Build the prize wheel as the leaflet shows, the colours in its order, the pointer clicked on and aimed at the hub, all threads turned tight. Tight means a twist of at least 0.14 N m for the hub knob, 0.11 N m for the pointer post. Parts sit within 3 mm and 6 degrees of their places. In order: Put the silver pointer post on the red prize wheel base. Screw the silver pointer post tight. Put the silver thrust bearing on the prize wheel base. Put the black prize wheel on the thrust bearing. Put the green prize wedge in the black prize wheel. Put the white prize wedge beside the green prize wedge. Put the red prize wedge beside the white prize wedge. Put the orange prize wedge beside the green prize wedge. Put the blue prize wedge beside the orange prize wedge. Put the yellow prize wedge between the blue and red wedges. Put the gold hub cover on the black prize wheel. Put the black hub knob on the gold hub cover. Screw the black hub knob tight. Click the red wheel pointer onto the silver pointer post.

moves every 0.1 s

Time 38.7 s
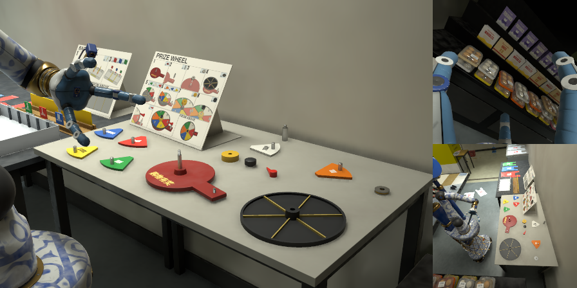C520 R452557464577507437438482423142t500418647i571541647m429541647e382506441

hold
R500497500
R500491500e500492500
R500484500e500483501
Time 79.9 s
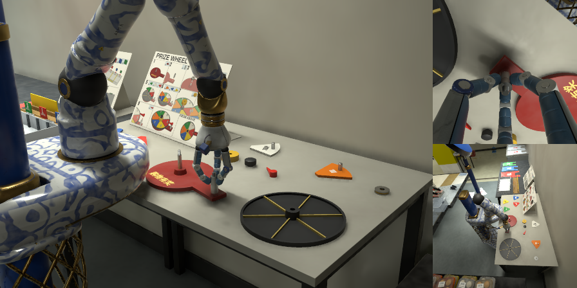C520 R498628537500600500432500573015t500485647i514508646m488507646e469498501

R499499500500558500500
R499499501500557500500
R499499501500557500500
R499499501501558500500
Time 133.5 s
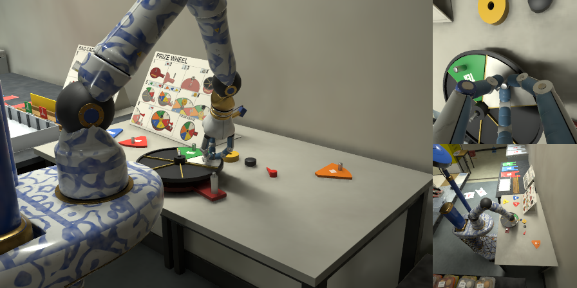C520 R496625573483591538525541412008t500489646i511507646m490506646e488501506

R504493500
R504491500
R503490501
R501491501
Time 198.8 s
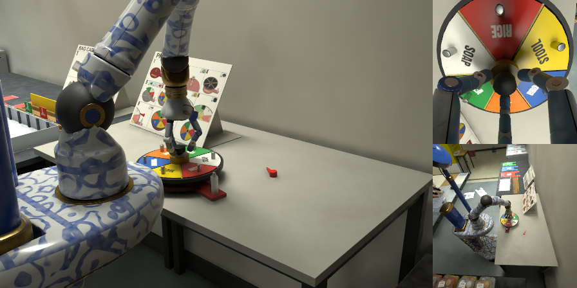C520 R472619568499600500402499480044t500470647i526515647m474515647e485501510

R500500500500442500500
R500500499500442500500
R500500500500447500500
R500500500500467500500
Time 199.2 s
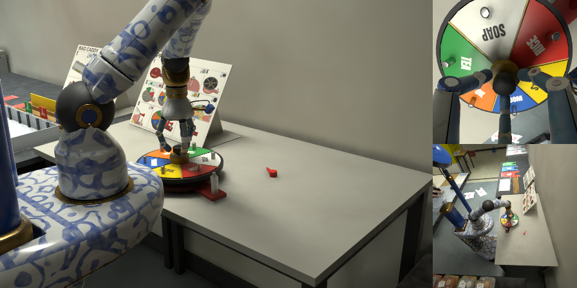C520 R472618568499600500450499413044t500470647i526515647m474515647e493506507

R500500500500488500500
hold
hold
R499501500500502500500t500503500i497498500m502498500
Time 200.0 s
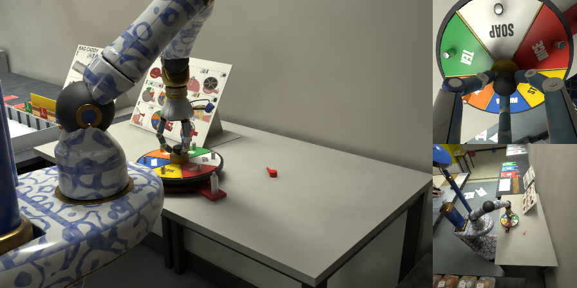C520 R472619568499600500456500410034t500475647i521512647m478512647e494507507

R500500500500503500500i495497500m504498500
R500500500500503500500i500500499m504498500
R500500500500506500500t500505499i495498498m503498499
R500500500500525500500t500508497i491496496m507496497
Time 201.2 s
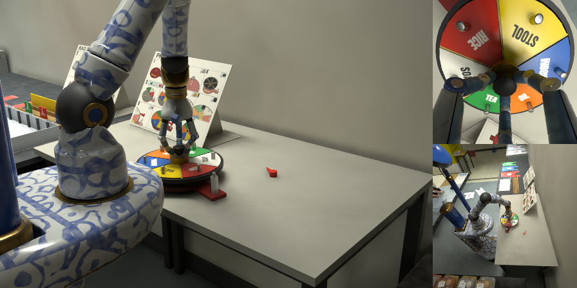C520 R472619568500600500416500554029t500477647i520511647m481511646e477497513

R500499500501557500500
R500499500500557500500
R500499500500557500500
R500499500500558500500
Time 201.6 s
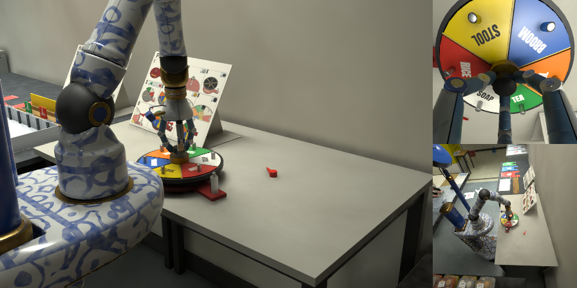C520 R472619568500600500485500599029t500477647i519511647m481511646e469495516

R500499500500558500500
R500499500501557500500
R500499500501557500500
R500499500500557500500
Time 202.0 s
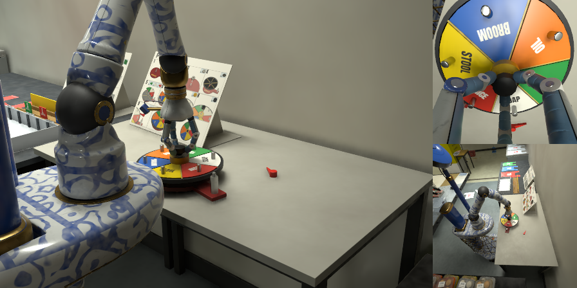C520 R472619568500600500566500575029t500477647i519511647m480511646e462493518

R500499500500557500500
R500499499501557500500e488498504
R500499499501557500500
R500499499500557500500
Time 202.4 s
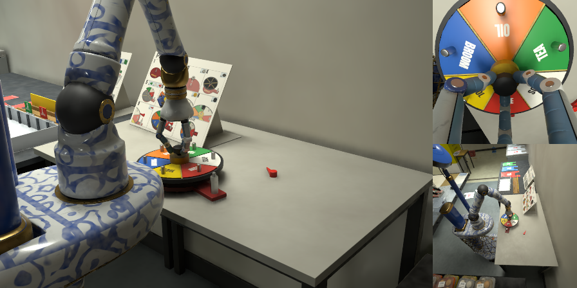C520 R472619568500600500600500499029t500477647i520511647m481512646e456493520

R500499500500557500500
R500499499500558500500
R500498499500557499500
R499498499500557499500
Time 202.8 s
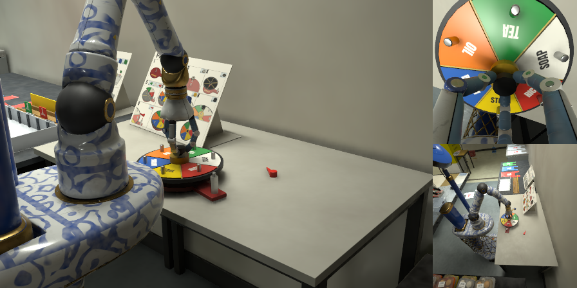C520 R472619568500600500564500424029t500477647i520511647m481512646e450493523

R499499499500557500500i487496495m510492495
R500499499500557500500e488502503
R500498499500553500500
R499498499500534500500
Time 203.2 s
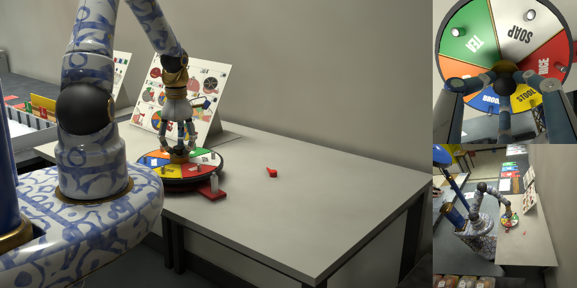C520 R472620568499600499496499400029t500477647i519511647m480511646e444494525

R499499500500512500500
hold
hold
R499498500500501500500t500505498i494498497m505496497
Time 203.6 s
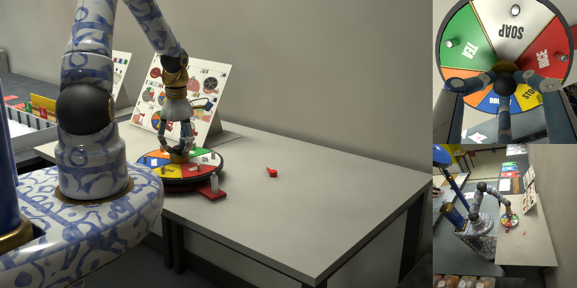C520 R472620568499600500475499403029t500477647i519511647m480511646e443495525

Rt500499500i500499500m501500500
R499499499500498500500i501500500m499500500
R499499499500491500500t500498500i501501500m498500500
R500499500500471500500t500498500i501502500m498501500
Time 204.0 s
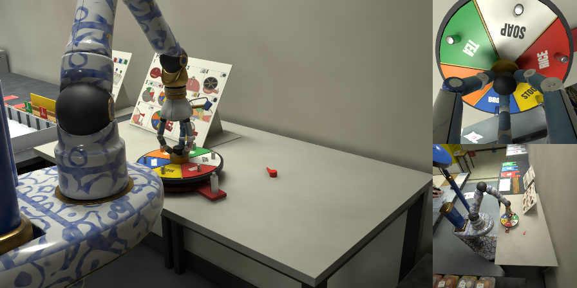C520 R472619568500600500485500401034t500474647i522512647m479511647e443494525

R500499500499452500500t500498500i501502500m497502500
R500499500499444500500t500496500i505503500m496503500
R500500500499443500500i504502499
R500500500500442500500t500498499
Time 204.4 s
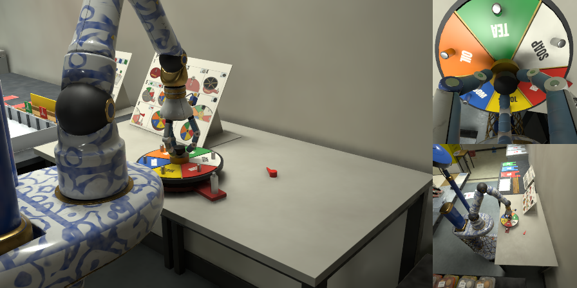C520 R472619568500600499563499422042t500470647i525515647m475514647e449494523

R500500500500442501500
R500500500499443500500m499501500
R501500500499442500500
R500500500499442500500
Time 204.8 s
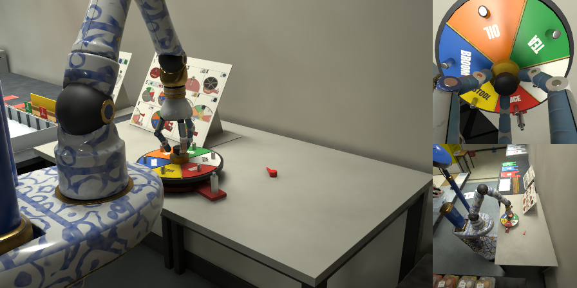C520 R472619568501600499600499498044t500470646i526515647m474515647e454493521

R500499500500443500500
R500499500500443501500
R500500499499443501500
R500500500499442500500e518502494
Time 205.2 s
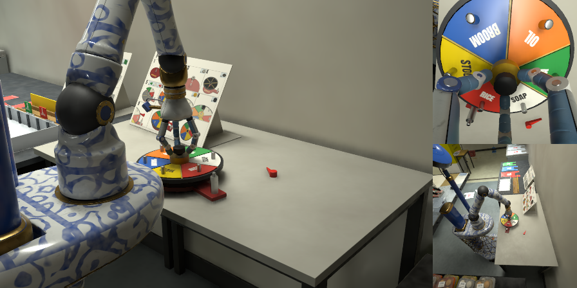C520 R472619568501600500574500567044t500470646i526515647m474515647e460493518

R500500500500442500500
R500500500500443500500
R500500500499443500500
R500500500499443500500
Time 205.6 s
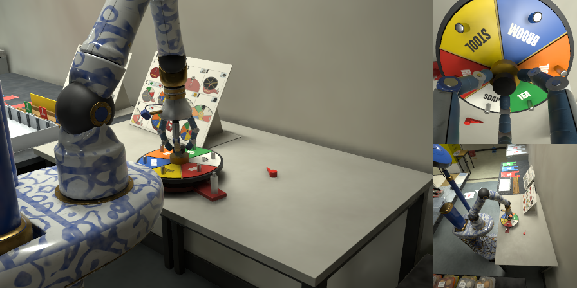C520 R472619568501600500486500599044t500470646i526515647m474515647e468494516

R500500499500443500500
R500500499500442500500
R500500500499442500500
R500500500499443500500
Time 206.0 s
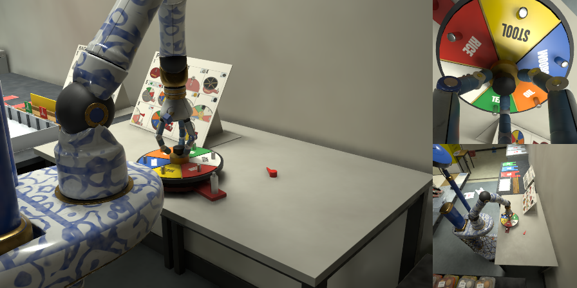C520 R472619568500600501415500553044t500470646i526515647m474515647e475496513

R500500500500443500500
R500500499500442500500e523510492
R500500500500442500500
R500500500500443500500
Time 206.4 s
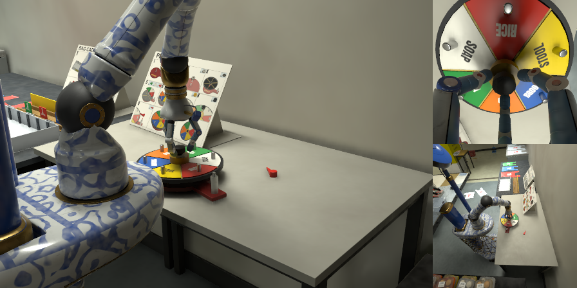C520 R472619568499600501402500480044t500470646i526515647m474515647e485500510

R500500500500443500500
R500500500500443500500
R500500500500446500500
R500500500500466500500
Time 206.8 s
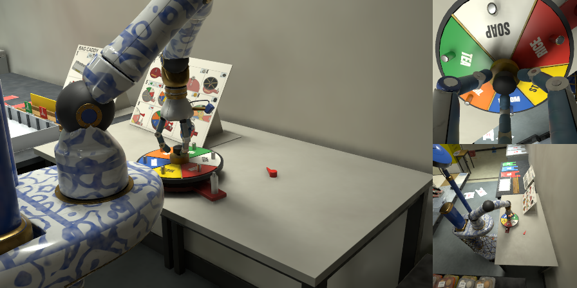C520 R472619568499600500450500413044t500470646i526515647m474515647e493506508

hold
hold
R499500500500500500500
Rt500502500i498499500m503498500
R500500500500501500500t500504500i496498500m505497500
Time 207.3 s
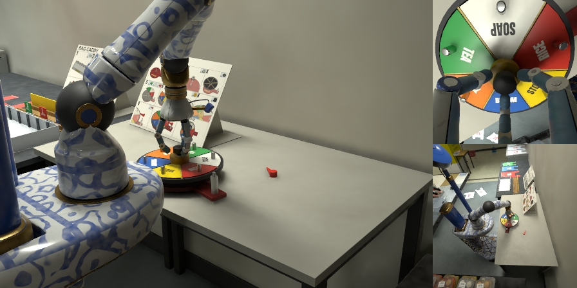C520 R472619568499600500459500409043t500471646i526515647m474515647e494507507

R501501500500503500500t500504500
R501501500500503500500t500504500i496497500m505497500
R501500500500503500500t500504500i496497500m505497500
Rt500504500i496497500m505497500
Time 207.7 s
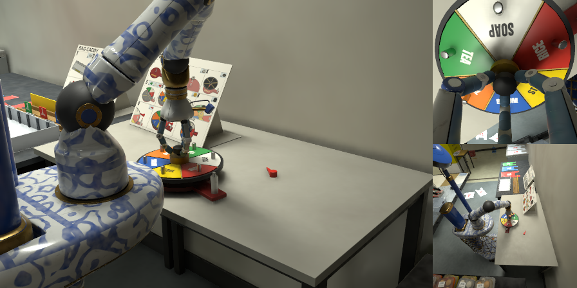C520 R472619568499600500456500410033t500475646i522513647m480512647e494507508

R500500500500502500500t500501500i499499499m502499499
R500500500500503500500t500503498i495497497m506497497
R500500500500507500500t500506497i490495495m509494495
R500500500500526500500t500508497i488494495m511493495
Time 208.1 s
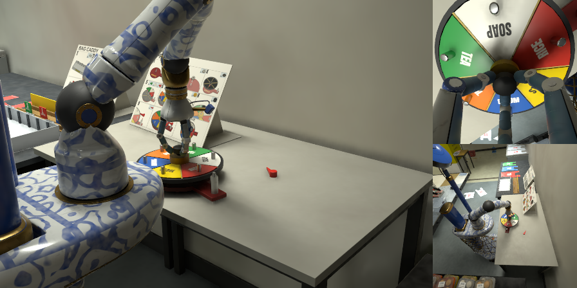C520 R472619568499600500450499413030t500476646i521512646m481511647e493506508

R500499500500546500500e487491505
R500499500499555500500m510493495
R500499500499557500500
R500499500500558500500
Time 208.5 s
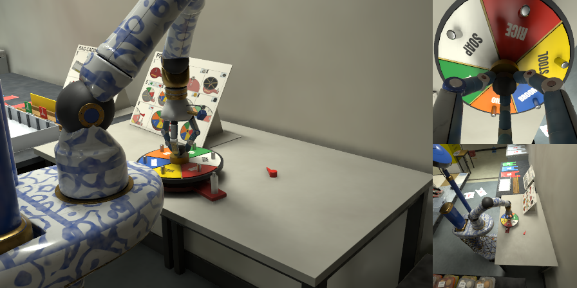C520 R472619568499600500408499461029t500477646i520512646m482511646e486502510

R500499500500558500500
R500499499500557500500
R500499499500557500500
R500499499500558501500
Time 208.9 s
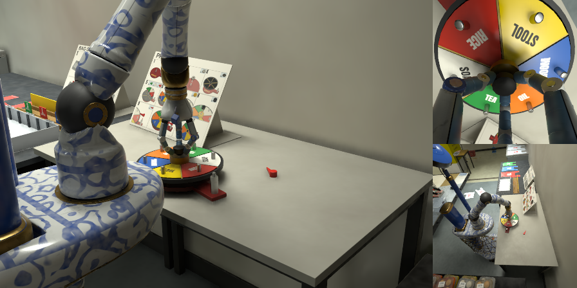C520 R472620568499600501416499554029t500477646i520512646m481511646e477497513

R500499499500558501500
R500499499500557500500
R499499499500557500500
R499499499500557500500
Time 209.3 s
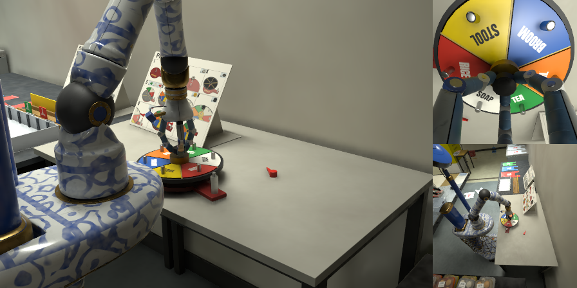C520 R472620568500600501486499599029t500477646i520512646m481511646e469495516

R499499499500557500500
R499498499500557501500i491494496m511492495
R499498499500557501500
R499499500500557500500
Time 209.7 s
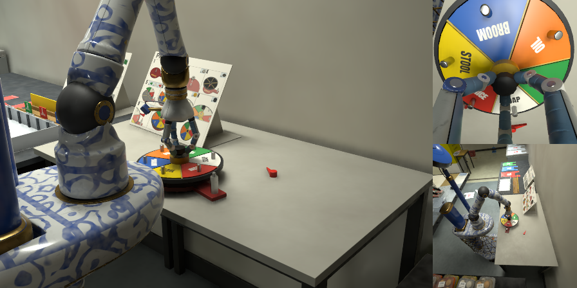C520 R472620568500600501566500575029t500477646i520512646m481511647e462493518

R499499500500557500500
R499498500500557500500e487499504
R499499500500557500500
R499499500500557500500
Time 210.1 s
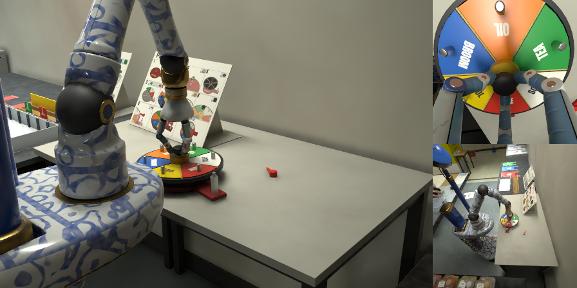C520 R472620568500600500600500499029t500477646i520512646m481511647e456493520

R499498500501558500500
R499498500501558500500
R499499500500557500500
R499499501500557500500
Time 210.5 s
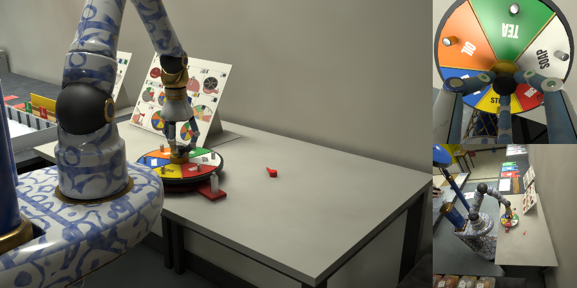C520 R472620568500600500564500423029t500477646i520512646m482511647e450493523

R499498501500557500500t500508497m509491495
R499498501500557499500
R500498501500553499500
R500498500501533500500
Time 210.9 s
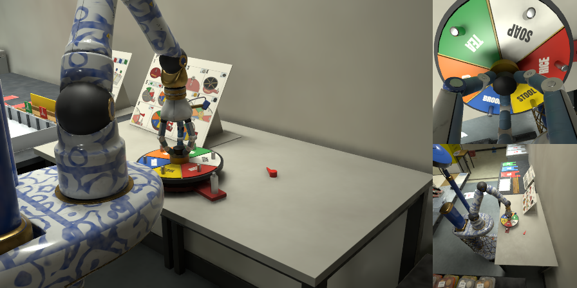C520 R472620568500600499485499401030t500477646i520512646m482511647e442495526

hold
R500498500500501500500
hold
Rt500506498i493495497m507493496
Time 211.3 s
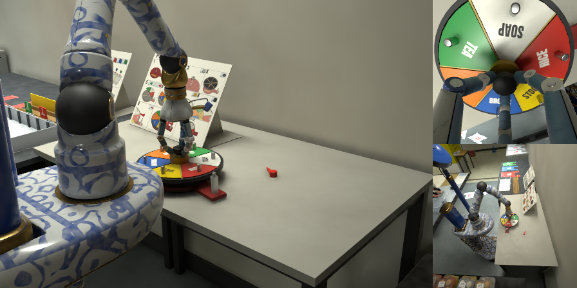C520 R472620568500600500475500403030t500477646i520512646m482511647e442495526

R500498500500501500500t500502499i497498499m502498499
R500498500500502500500t500499500i501500500m499500500
R500499500500499500500t500499500i501501500m499501500
R500499500500491500500t500498500i502501500m498501500e505499497
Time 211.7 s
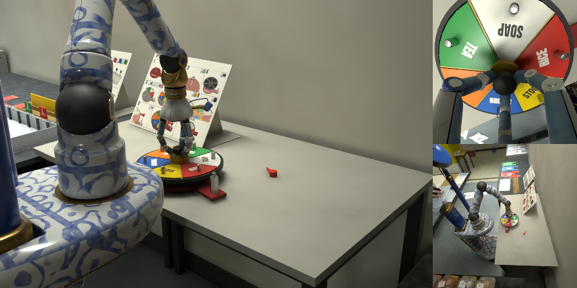C520 R472620568500600500474499403032t500475647i522512647m480512647e442495526

R500499500499472500500t500498500i502501500m498501500
R501499500499453500500t500495500i504502500m495503500
R500500500499444500500t500496500m495503500
R500500500500442500500
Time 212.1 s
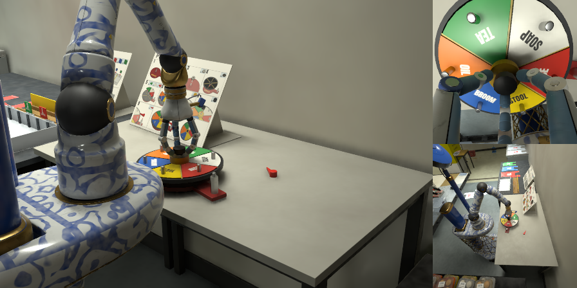C520 R472620568500600499534499406041t500471647i525515647m476514647e446494524

R500500500500442500500
R500500500499442500500
R500500499499443500500
R500500500499443500500
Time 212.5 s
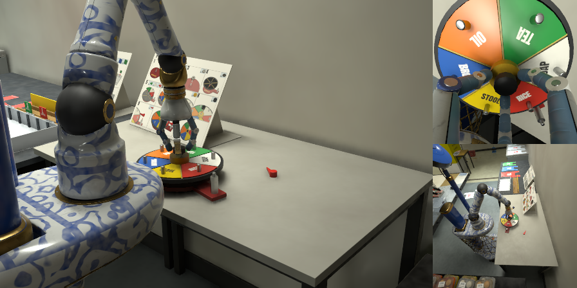C520 R472620568501600499594498466044t500470647i526515647m474515647e452493522

R500499500499443500500
R500499500499443500500
R500500499499442501500
R501500499499442501500e520501493
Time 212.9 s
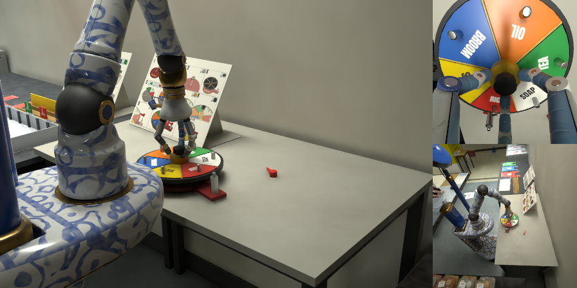C520 R472619568502600500587499550044t500470647i526515647m474515647e458493519

R501500500500443500500
R500500500500443500500
R499500500499443500500
R500500500499443500500
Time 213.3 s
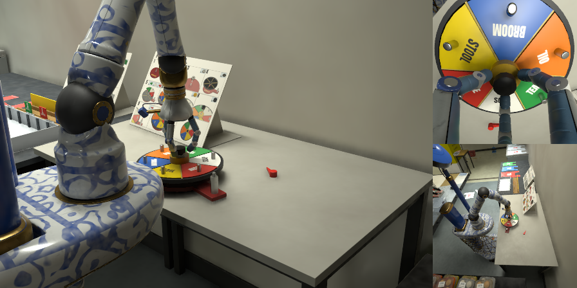C520 R472619568501600501519499598044t500470647i526515647m474515647e466494517

R500500500499442500500
R500500500499442500500
R500500500499443500500
R501500500500443500500
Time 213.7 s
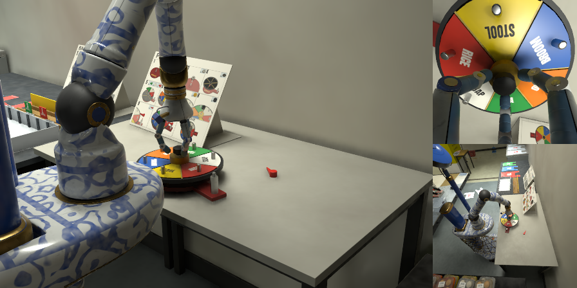C520 R472619568501600501445500584044t500470647i526515647m474515647e473496514

R500500500500443501500e523509492
R500500500499442500500
R500500500500442500500
R500500500500443500500
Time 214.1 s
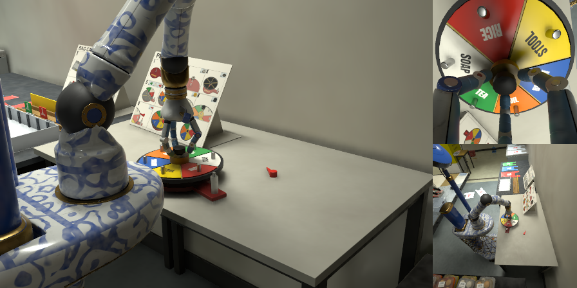C520 R472619568499600500400499502044t500470647i526515647m474515647e482500511

R500500500500443500500
R500500500500442500500
R500500500500442500500
R500500500500447500500e521516494
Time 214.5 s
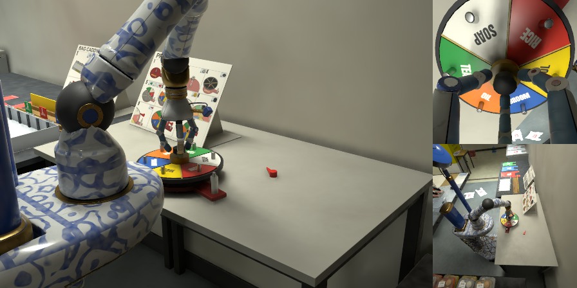C520 R472619568499600500434499425044t500470647i526515647m474515647e491505509

R500500500500467500500
hold
hold
R500500500500500500500
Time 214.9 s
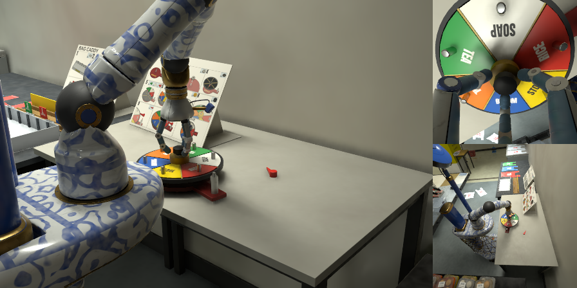C520 R472619568499600500459499409044t500470647i526515647m474515647e494508508

R500500500
Rt500503500i497498500m503498500
R500500500500502500500t500505500i495497500m505497500
Rt500505500m505497500
R500501499500502500500t500505500i495497500m505497500
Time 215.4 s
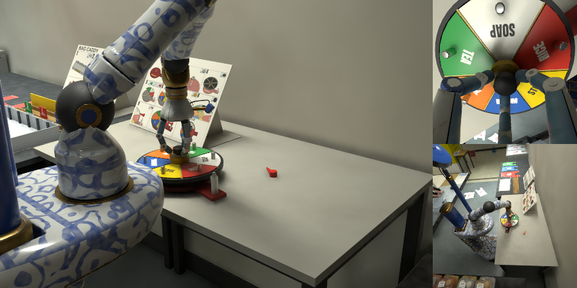C520 R472619568499600500458499409036t500474647i522513647m478513647e494508508

R500500499500503500500t500505500i495497500m505497500
R500500500500503500500t500505500i495497499m501499499
R501500500500503500500t500502499i496498498m504497498
R500500500500503500500t500505497i492495496m509495496
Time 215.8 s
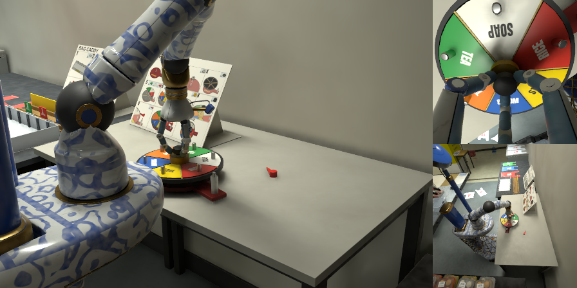C520 R472619568499600500454499411031t500477647i520512647m479512647e494507508

R500500500500506500500t500506497i491495496m510494496
R500500500500525500500m509494496
R501499500500546500500
R500499500500556500500
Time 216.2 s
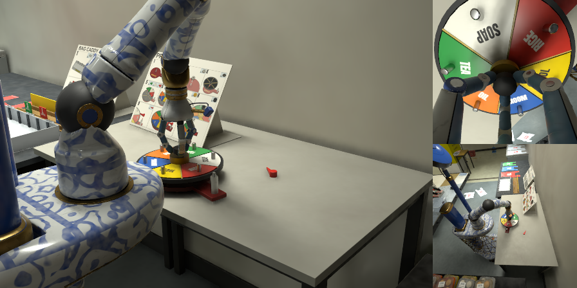C520 R472620568499600500425499434030t500477646i520511647m480512647e490504509

R500499500500558500500t500507497i490495495m510494495
R500499500500558500500t500508497i489494495m511493495
R500499499500558500500i488494495
R500499499500557500500
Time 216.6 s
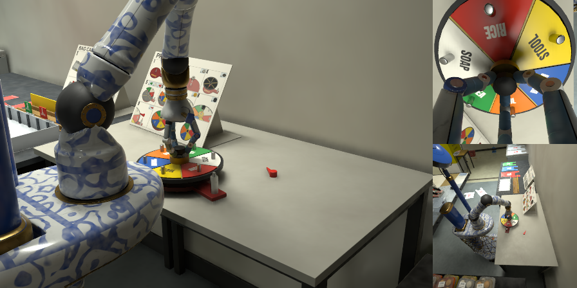C520 R472620568499600501401499514030t500477646i520511647m480511647e481499512

R500499499500557500500
R500499499500557500500
R500499499500557500500
R500499499500558501500
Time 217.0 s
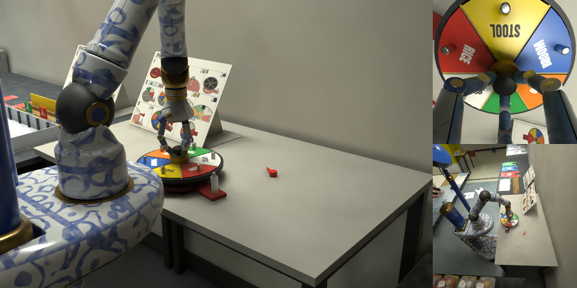C520 R472620568500600501437499578029t500477646i519511647m480511647e473496515

R500499499500557501500
R499499500500557500500
R499499500500557500500
R499499500500557500500e487497504
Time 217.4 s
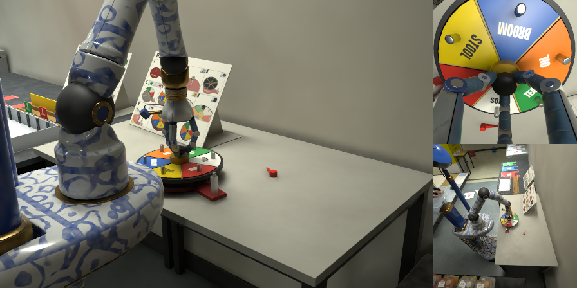C520 R472620568500600501529500596029t500477646i519511647m480511647e465494517

R500499500500557500500
R500499500500557500500
R499498500500557500500
R499498500501557500500
